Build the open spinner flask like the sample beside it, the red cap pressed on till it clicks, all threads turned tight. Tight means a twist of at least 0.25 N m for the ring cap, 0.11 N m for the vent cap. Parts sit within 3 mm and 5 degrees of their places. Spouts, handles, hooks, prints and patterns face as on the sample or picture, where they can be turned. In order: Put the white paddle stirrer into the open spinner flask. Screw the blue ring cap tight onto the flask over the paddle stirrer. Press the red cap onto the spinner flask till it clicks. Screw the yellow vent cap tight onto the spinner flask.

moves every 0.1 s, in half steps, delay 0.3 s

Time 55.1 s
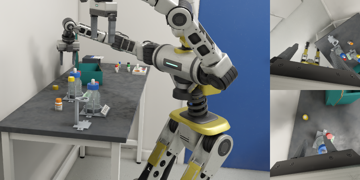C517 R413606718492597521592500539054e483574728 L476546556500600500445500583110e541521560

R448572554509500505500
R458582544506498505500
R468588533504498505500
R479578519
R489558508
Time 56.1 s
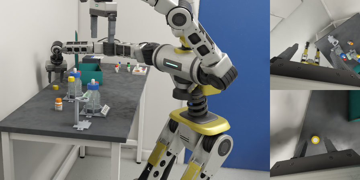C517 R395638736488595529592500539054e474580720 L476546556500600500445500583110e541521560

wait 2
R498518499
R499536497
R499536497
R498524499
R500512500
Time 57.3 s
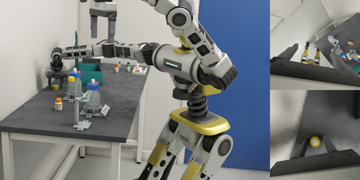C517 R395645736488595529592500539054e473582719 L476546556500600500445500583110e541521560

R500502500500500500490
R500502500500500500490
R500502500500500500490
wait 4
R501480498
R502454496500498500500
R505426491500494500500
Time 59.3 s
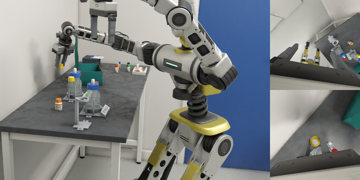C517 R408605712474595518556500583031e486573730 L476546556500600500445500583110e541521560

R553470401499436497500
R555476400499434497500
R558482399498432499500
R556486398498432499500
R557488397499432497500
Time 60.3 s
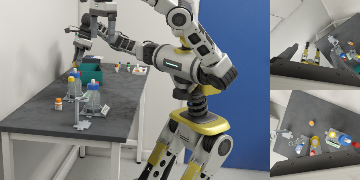C517 R439593658475595482441500581031e481574726 L476546556500600500445500583110e541521560

R556526412500440500500e462498460 Le500500500
R543532432498454499500
R527532455498470499500
R514526478498484499500
R505516494
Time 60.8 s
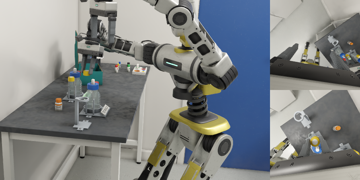C517 R454599634489595471407500536031e470574716 L476546556500600500445500583110e541521560

R500506500500500500500
hold
hold
hold
hold
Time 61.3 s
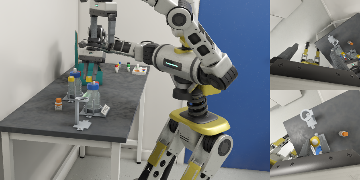C517 R455603631491595470404500529031e469575715 L476546556500600500445500583110e541521560

R502518501
R502536501
R500544500
R500542500
R500532500
R500522500
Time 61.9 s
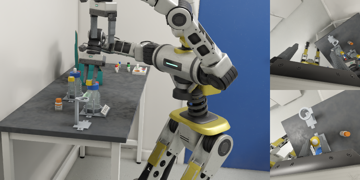C517 R456609631491595470404500529031e471576717 L476546556500600500445500583110e541521560

R500512500
hold
hold
R499508502
R499514502
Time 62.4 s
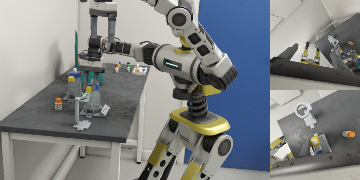C517 R456614631491595470404500529031e471577718 L476546556500600500445500583110e541521560

R502510501
R502504501500502500500
R500504500500512500500
R499504502501522498500
R499504502500530500500
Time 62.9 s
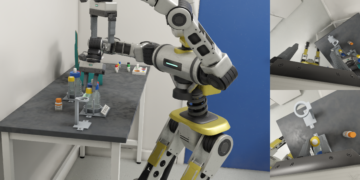C517 R456616631491595470405500530031e472578718 L476546556500600500445500583110e541521560

R499504502500536500500
R499504502501538498500
R501504503501536498500
R501504503501532498500
R501504503501528498511
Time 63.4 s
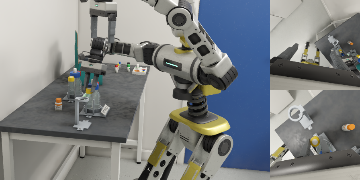C517 R455616631483595474417500555031e471578717 L476546556500600500445500583110e541521560

R502504501501518498500
hold
hold
hold
hold
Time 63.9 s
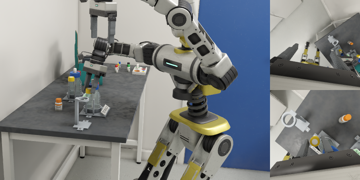C517 R455617632478595478429500571042e469578715 L476546556500600500445500583110e541521560

R500500500504492497500
R502500501508482493500
R502500501515470488500
R502502501521460486500e477494470
R502502501523456485500
R501500503524458488500
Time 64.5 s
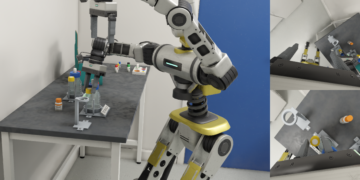C517 R456617632486597482421500561042e467579712 L476546556500600500445500583110e541521560

R501502503521466490500
R499500502514478494481
R499500502507490499500
R500500500502502501500
R500500500502526501500
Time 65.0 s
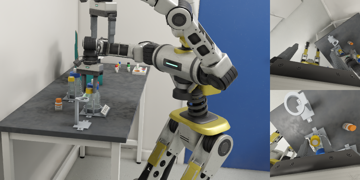C517 R456617632500600499405501531040e461578703 L476546556500600500445500583110e541521560

R500500500500552500500
R500500500500576500500
R500500500500594500500
R500502500500600500500
R500502500500602500500
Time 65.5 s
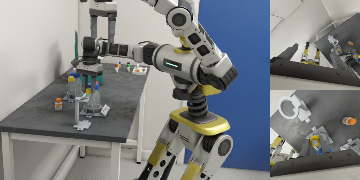C517 R456617632500600500421500562031e461578703 L476546556500600500445500583110e541521560

R500502500501602498500
R500502500501602498500e499494502
R502500501500602500500
R502500501500602500500
R500502500500604500500
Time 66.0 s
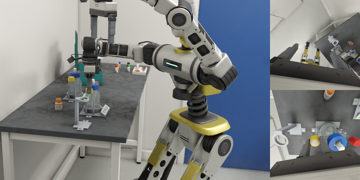C517 R456617632500600500505500600031e461578703 L476546556500600500445500583110e541521560

R500502500501604498500
R500502500498602499500
R500502500498602499500
R500502500500602500500e500492504
R500502500500602500500
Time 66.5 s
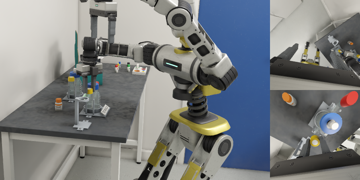C517 R456617632500600500585500552031e461578703 L476546556500600500445500583110e541521560

R500502500498604499500
R500502500498604499500
R500502500500602500500
R500502500501602498500
R500502500498602499500
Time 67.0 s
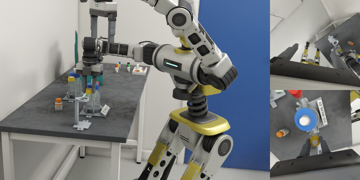C517 R456617632500600500591500458031e461577703 L476546556500600500445500583110e541521560

R502502501500602500500
R500502500498602499500e501494503
R500502500498602499500
R500502500498604499500
R500502500498604499500
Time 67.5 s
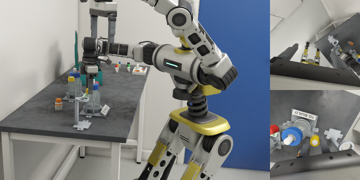C517 R456617632500600500518500402031e461577703 L476546556500600500445500583110e541521560

R500502500498602499500
R500502500498598499500
R500502500500584500500
R500502500500562500511e499494502
R500502500498534499500
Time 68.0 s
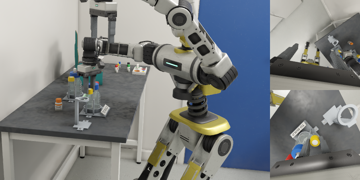C517 R456617632500600500429500429031e461577703 L476546556500600500445500583110e541520560

hold
hold
R500498500
hold
hold
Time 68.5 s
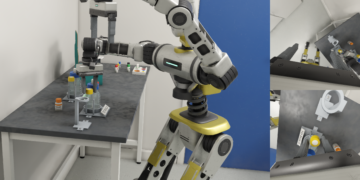C517 R456618632500600500412500453042e461576703 L476546556500600500445500583110e541520560

hold
R500500500502474501500
R500500500502446501500
R500500500500424500500
R500500500500408500500
R500500500500400500500
R500500500500398500500
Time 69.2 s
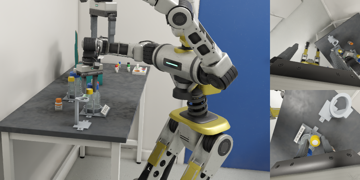C517 R456617632500600500434500425042e461576703 L476546556500600500445500583110e541520559

R500500500500400500500e498496504
R500500500500400500500
R500500500500400500500
R500500500500398500500
R500500500500398500500
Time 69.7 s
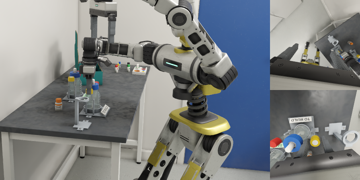C517 R456617632500600500523500403042e461577703 L476546556500600500445500583110e541521560

R500500500500398500500
R498500499500400500500
R498500499500400500500e499496502
R500500500500398500500
R500500500500398500500
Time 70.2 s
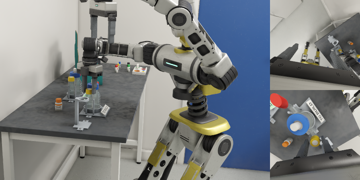C517 R456617632500600500593500463042e461578703 L476546556500600500445500583110e541521560

R502502501500400500500
R500500500500400500500
R500500500500398500500
R500500500500398500500
R500500500500400500500e500496500
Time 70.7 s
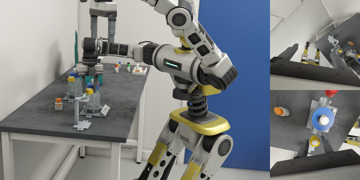C517 R456618632500600500584500554042e461578703 L476546556500600500445500583110e541521560

R500500500500400500500
R500500500500398500500
R500500500500402500500
R500500500500418500500
R500500500500440500481
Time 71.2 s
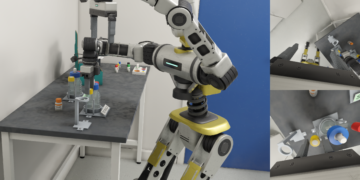C517 R456618632500600500503500600042e461578703 L476546556500600500445500583110e541521560

R500500500500468500500
R500500500500496500500
R500500500500526500500
R500500500500554500500
R500500500500580500500
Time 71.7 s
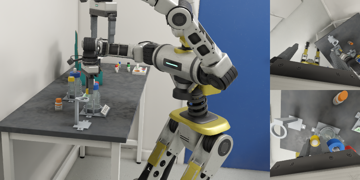C517 R456618632500600500459500591030e461579703 L476546556500600500445500583110e541521560

R500500500500598500500e500490504
R500500500500606500500
R500500500500608500500
R500500500500608500500
R500500500500608500500
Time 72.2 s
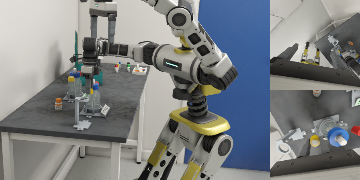C517 R456618632500600500534500594030e461577703 L476546556500600500445500583110e541521560

R500500500500608500500
R500500500500608500500
R500500500498608499500
R500500500498608499500e501492503
R500502500500608500500
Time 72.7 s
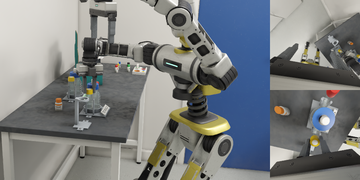C517 R456618632500600500598500520030e461578703 L476546556500600500445500583110e541521560

R500502500500608500500
R500500500498608499500
R500500500498608499500
R500502500500608500500
R500502500500608500500
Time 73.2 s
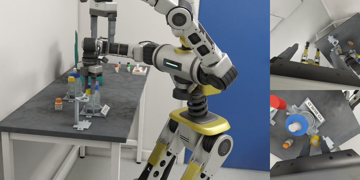C517 R456618632500600500568500427030e461577703 L476546556500600500445500583110e541521560

R500500500498608499500e501496503
R500500500498606499500
R502500501500598500500
R500500500500590500500
R500500500500578500500
